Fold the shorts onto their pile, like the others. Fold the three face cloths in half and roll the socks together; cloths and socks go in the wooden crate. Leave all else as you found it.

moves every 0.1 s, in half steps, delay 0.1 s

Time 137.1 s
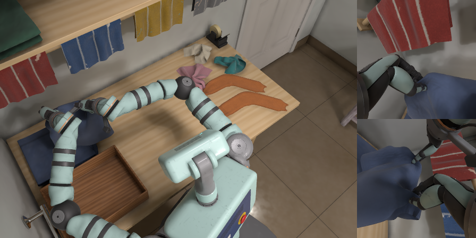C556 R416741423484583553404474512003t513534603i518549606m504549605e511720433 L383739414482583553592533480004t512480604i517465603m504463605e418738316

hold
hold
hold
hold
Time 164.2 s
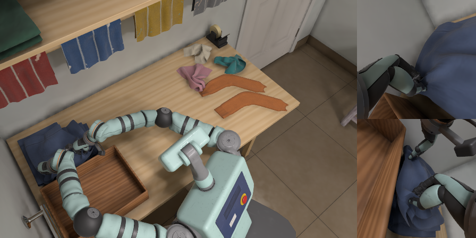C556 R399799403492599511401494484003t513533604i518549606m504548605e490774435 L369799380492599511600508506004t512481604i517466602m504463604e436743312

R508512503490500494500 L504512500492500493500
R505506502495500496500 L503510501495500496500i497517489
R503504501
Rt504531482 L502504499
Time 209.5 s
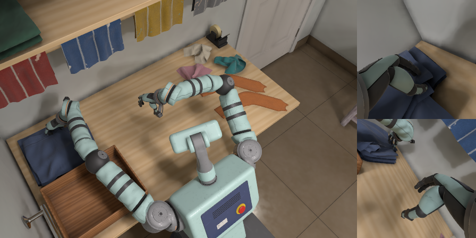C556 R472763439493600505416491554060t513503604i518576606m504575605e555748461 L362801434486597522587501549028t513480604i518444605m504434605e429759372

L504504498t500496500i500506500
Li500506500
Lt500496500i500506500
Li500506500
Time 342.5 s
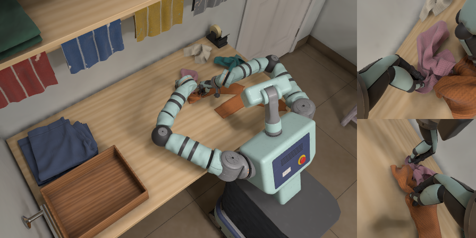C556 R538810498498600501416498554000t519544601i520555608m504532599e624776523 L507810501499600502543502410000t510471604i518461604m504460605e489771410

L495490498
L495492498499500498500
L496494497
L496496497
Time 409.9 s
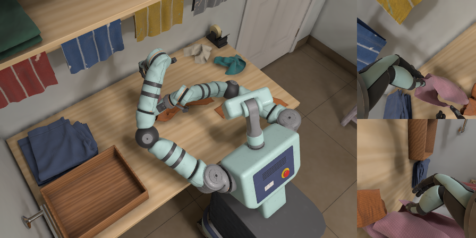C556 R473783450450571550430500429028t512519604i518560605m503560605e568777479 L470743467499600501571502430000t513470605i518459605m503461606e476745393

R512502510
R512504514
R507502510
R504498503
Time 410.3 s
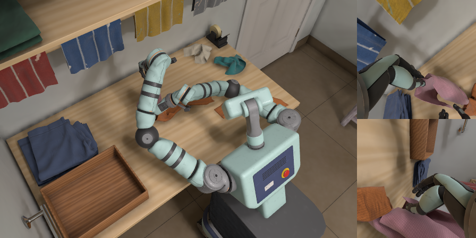C556 R474784453450571550430500429028t512519604i518560605m503560605e570779482 L470743467499600501571502430000t513470605i518459605m503461606e476745393

hold
hold
hold
hold
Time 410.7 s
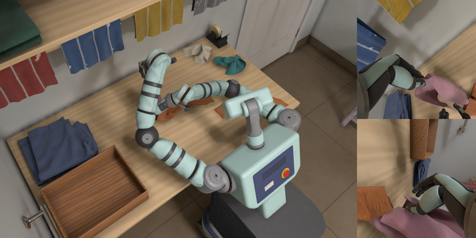C556 R474784453450571550430500429028t512519604i518560605m503560605e570779482 L470743467499600501571502430000t513470605i518459605m503461606e476745393

hold
hold
hold
hold
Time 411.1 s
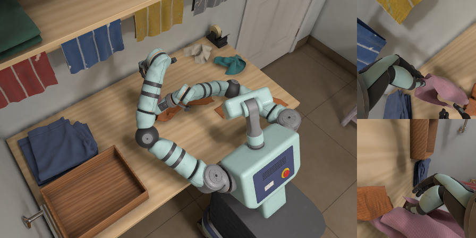C556 R474784453450571550430500429028t512519604i518560605m503560605e570779482 L470743467499600501571502430000t513470605i518459605m503461606e476745393

hold
hold
hold
hold
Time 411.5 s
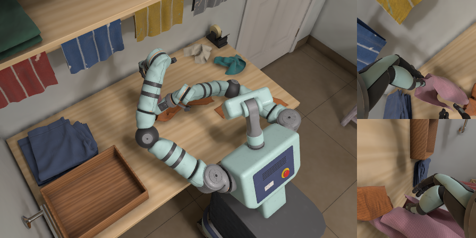C556 R474784453450571550430500429028t512519604i518560605m503560605e570779482 L470743467499600501571502430000t513470605i518459605m503461606e476745393

hold
hold
hold
hold
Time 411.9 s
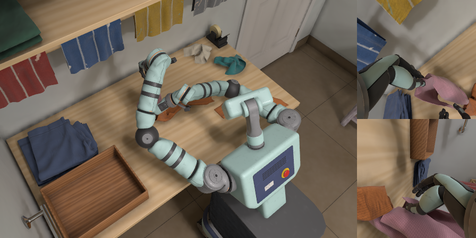C556 R474784453450571550430500429028t512519604i518560605m503560605e570779482 L470743467499600501571502430000t513470605i518459605m503461606e476745393

R500498504
R496500509
R494500510499502503500
R494502510
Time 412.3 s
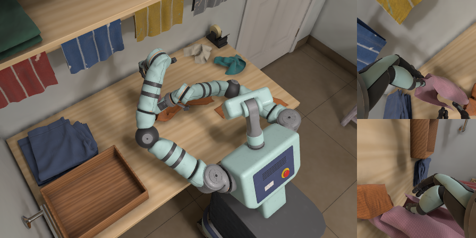C556 R473785454450571550430500429028t512519604i518560605m503560605e570779482 L470743467499600501571502430000t513470605i518459605m503461606e476745393

R492502506500500500500
R490500503
R490498498
R491500496
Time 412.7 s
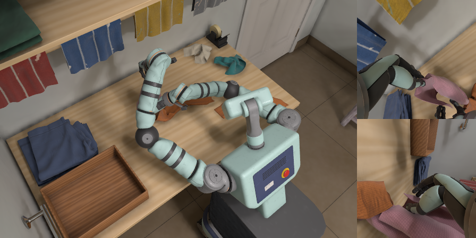C556 R471786455450571550429499429028t512519604i518560605m503560605e569779481 L470743467499600501571502430000t513470605i518459605m503461606e476745393

hold
hold
hold
hold
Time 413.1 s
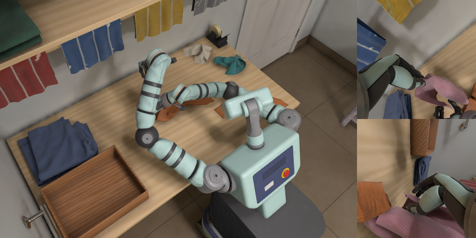C556 R469786455450571550429500429028t512519604i518560605m503560605e568779479 L470743467499600501571502430000t513470605i518459605m503461606e476745393

R502496499
Rt500502500i500498500m500498500
Rt500505500i500496500m500496500
Ri500496500m500496500
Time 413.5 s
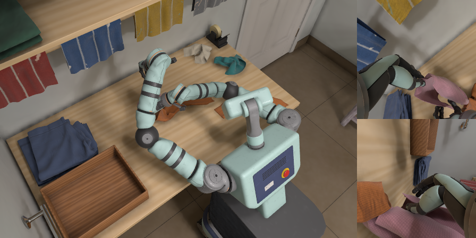C556 R469786455450571550429500429026t512520604i518559605m503559605e568779479 L470743467499600501571502430000t513470605i518459605m503461606e476745393

Rt500504500i500496500m500496500
Rt500504500i500496500m500496500
Ri500495500m500496500
Rt500504500i500495500m500496500
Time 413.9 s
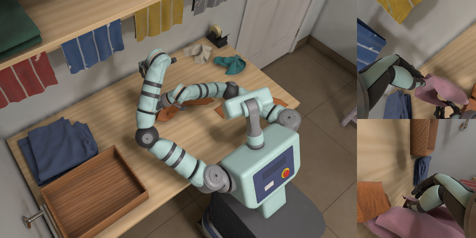C556 R469786455450571550429499429016t513525604i518553605m503553605e568779479 L470743467499600501571502430000t513470605i518459605m503461606e476745393

Rt500504500i500495500m500496500
Rt500504500i500495500m500496500
Rt500504500i500495500m500496500
Rt500504500i500495500m500495500
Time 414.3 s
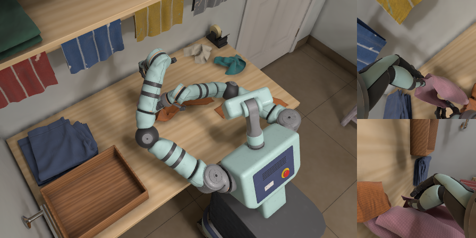C556 R469786455450571550429499429006t513530604i518548605m504549605e568779479 L470743467499600501571502430000t513470605i518459605m503461606e476745393

Rt500504500i500495500m500495500
Rt500504500i500494499m500495500
Rt500505500i500494498m500495500
Rt500507500i500494498m500494500
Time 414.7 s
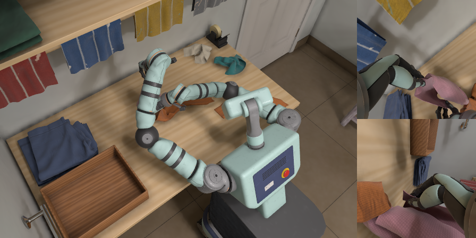C556 R469786455450571550429499429000t513531605i518544606m503544606e568779479 L470743467499600501571502430000t513470605i518459605m503461606e476745393

Rt500507498m500497499
Rt502522491i498486494m501492496
Rt504534482i496477488m501488492
Rt505539478i496475486m501486492
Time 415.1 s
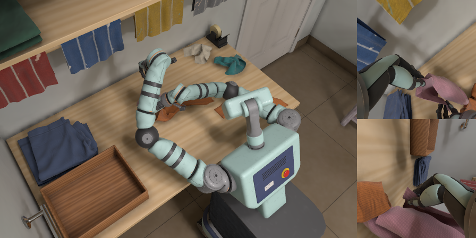C556 R469786455450571550429499429000t513531606i518542605m504542606e568779479 L470743467499600501571502430000t513470605i518459605m503461606e476745393

hold
hold
hold
hold
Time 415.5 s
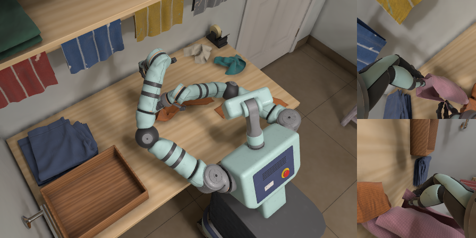C556 R469786455450571550429499429000t512531606i518540605m504543607e568779479 L470743467499600501571502430000t513470605i518459605m503461606e476745393

hold
Rm501485491
hold
hold
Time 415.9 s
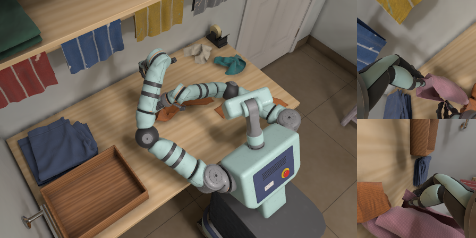C556 R469786455450571550429500429000t512531606i518540605m503543607e568779479 L470743467499600501571502430000t513470605i518459605m503461606e476745393

R508492494 L503496501500508500500
R513490486497502499500 L501496502500516500500
R516488483496502497500 L501498502500520500500
R519486484497502495500 L501498502500524500500
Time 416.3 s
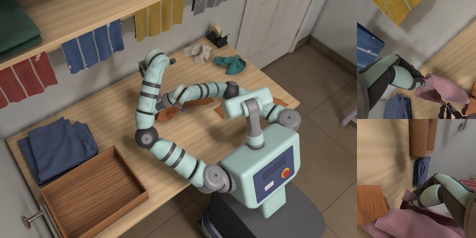C556 R471785453450572549429499430000t512531606i518540605m503543607e568779479 L470743468499600501565501424000t513470605i518459605m503461606e476746393

R519482481495502496500 L499498503501526502500
R520478478495502496500 L500498504501528502500
R523476479495502496500 L500500504500530500500
R525474478495502494500 L500500504500530500500
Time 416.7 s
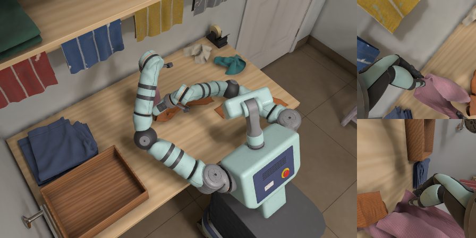C556 R474782449454575548428500431000t512531606i518540605m503543607e568776479 L469743469499600502548502412000t513470605i518459605m503461606e474749394

R526470477491504491500 L500502504500530500500
R531466477486506487500 L502502504500528500500
R538460478483508484500 L504502507500528500500
R543456482481508485500 L505502509500530500500
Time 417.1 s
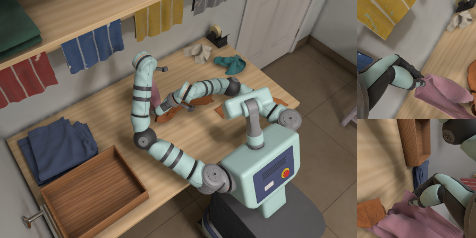C556 R481776444462582543425500434000t512531606i518540605m503543607e568770478 L468744470500600502527502404000t513470605i518459605m503461606e474752395

R545456488482508487500 L506504508500530500500
R545454490483508484500 L506504508500528500500
R539454498483508484500 L506502508500526500500
R535456502481508485500 L508502507500524500500
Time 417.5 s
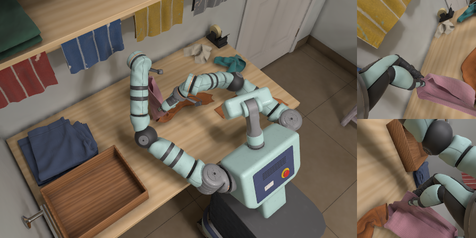C556 R490766441474591533421500438000t512531606i518540605m503543607e570762478 L469746472500600502505502400000t512470605i518459605m503461606e474754398

R533458507479508486500 L511502508500522500500
R532460510479510486500 L511502508501518502500
R532462513480510488500 L511502508501516502500
R530464514483508489500 L510500506500516500500
